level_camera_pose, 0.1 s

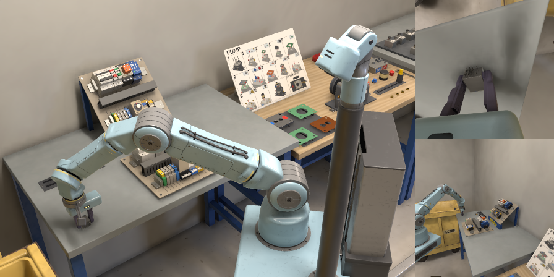R -430 1077 1160, 0 100 1, -80 0 -60, 32. Base. Camera 1089, -2 55 83, 100 3 0
R392769540500600501420500440032 B500500500

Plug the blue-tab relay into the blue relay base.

R392769540500600501420500440038
